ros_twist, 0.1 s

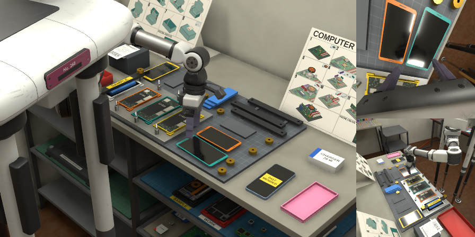R 566 -168 912, -16 -3 -99, -95 -26 16, 83. Base. Camera -774 -891 1929, 73 42 -54, 49 -87 -2

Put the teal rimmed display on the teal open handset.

twist: {linear: {x: -0.048, y: -0.053, z: 0.008}, angular: {x: -0.02, y: 0.13, z: -0.72}}
gripper: {position: 0.083}
cmd_vel: {linear: {x: 0.000, y: 0.000}, angular: {z: 0.00}}
